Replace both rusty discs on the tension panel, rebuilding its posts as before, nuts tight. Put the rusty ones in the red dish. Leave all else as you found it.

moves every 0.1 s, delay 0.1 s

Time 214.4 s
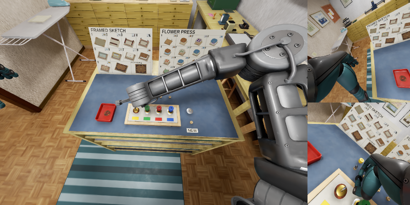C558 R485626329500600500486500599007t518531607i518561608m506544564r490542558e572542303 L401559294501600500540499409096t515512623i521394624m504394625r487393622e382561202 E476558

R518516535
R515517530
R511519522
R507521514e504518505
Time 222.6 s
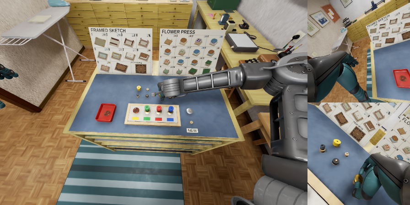C558 R517639346500600500486500599013t517527607i518565608m506544564r490542557e603556301 L401559294501600500540499409096t515512623i521394624m504394625r487393622e382561202 E476558

R500505500
R500506500
R500506500
R500506500
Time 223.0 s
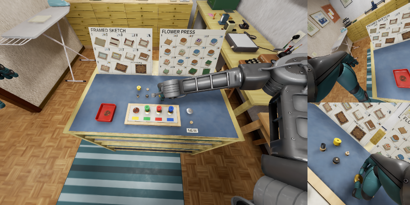C558 R517641346500600500486500599013t517527607i518565608m506544564r490542557e602557301 L401559294501600500540499409096t515512623i521394624m504394625r487393622e382561202 E476558

R500504500
hold
hold
Rt500503498i500496499r500501500
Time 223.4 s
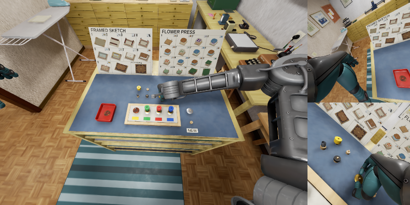C558 R517642346500600500486500599013t517527607i518565608m506544564r490542557e602558301 L401559294501600500540499409096t515512623i521394624m504394625r487393622e382561202 E476558

R500499500t500501500i500499500r500501500
R500498500t500499500i500501500r500499500
R500497500t500496501i500503500r500499500
R500492500t499494500i499506500
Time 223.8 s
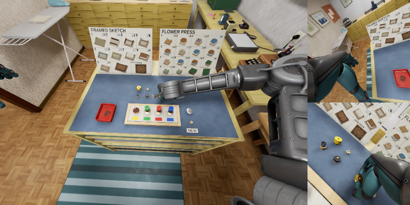C558 R517642346500600500486500599013t517527607i517566608m506544564r490542557e602558301 L401559294501600500540499409096t515512623i521394624m504394625r487393622e382561202 E476558

R500487500t499491501i499510500m500499504r500499504
R497483498t499494499m500500506r500499506
R493482495i500504499m500500506r500499506
R485482489t500500499m500500506r500500504
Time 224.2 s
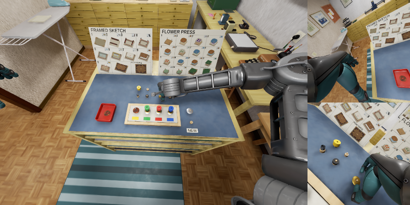C558 R516637345500600500486500599026t516518608i516575608m506544568r490540561e603556301 L401559294501600500540499409096t515512623i521394624m504394625r487393622e382561202 E476558

R477484483r500500503
R469485477
R465486473m500500501e468487506
R463488471e464486505
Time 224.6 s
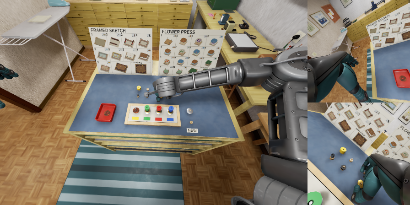C558 R507630339500600500486500599027t516518607i517576607m506544573r490540566e597553302 L401559294501600500540499409096t515512623i521394624m504394625r487393622e382561202 E476558

R462491471
R462494472
R463495473
R467498475
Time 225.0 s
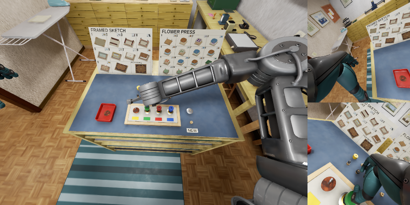C558 R492626327500600500486500599027t516518607i517576607m506544574r490540566e582548304 L401559294501600500540499409096t515512623i521394624m504394625r487393622e382561202 E476558

R473500479
R482503486
R489506492
R495513497
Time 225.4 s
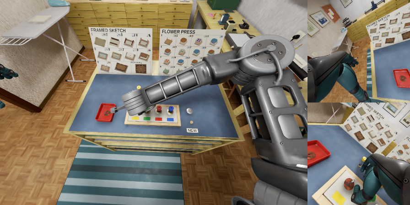C558 R480626319500600500486500599027t516518607i517576607m506544574r490540566e569548305 L401559294500600500540499409096t515512623i521394624m504394625r487393622e382561202 E476558

R498519499
R501522500
R501521500
R500517500
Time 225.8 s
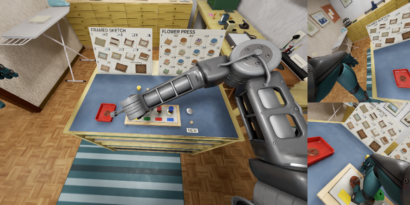C558 R479633318500600500486500599027t516518607i517576607m506544574r490540566e567551306 L401559294501600500540499409096t515512623i521394624m504394625r487393622e382561202 E476558

R500512500
R500506500
R500502500
hold
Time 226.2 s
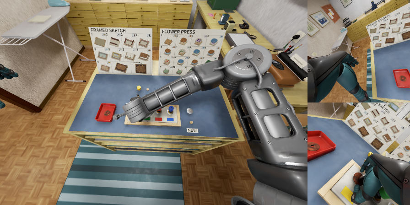C558 R479638318500600500486500599027t516518607i517576607m506544574r490540566e566554306 L401559294501600500540499409096t515512623i521394624m504394625r487393622e382561202 E476558

hold
Rt500505500i500495500
hold
Ri500495501
Ri501495501
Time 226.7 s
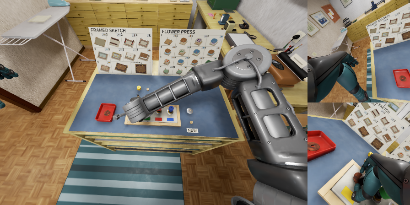C558 R479638318500600500486500599021t516522607i517571607m506544574r490540566e566554306 L401559294501600500540499409096t515512623i521394624m504394625r487393622e382561202 E476558

Ri500498500
Rt500498500
Rt500501499i500497498m500500497r500500497
hold
R500499500t501503499i501496499m500500497r500500497
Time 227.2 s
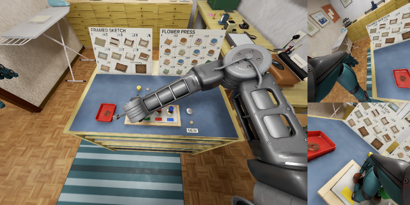C558 R479638318500600500486500599020t516521607i517569608m506544573r490540565e566554306 L401559294501600500540499409096t515512623i521394624m504394625r487393622e382561202 E476558

R500496500m500500497r500500497
R500489500t500503499m500500497r500500497
R500481500i500495498m500500497r500500497
R500475500m500500497r500501498
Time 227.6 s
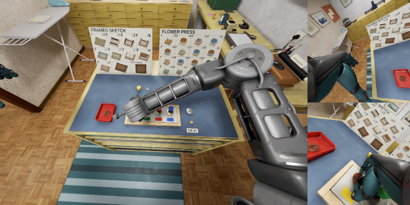C558 R479635318500600500486500599019t517522607i517569608m506544569r490540560e567552306 L401559294501600500540499409096t515512623i521394624m504394625r487393622e382561202 E476558

R500474500m500500497e505485496
R498478500500498499500r500501499e503487496
R495486500500495499500i501495498m500501499r500501499e502493498
R487494500499492500500e496498499
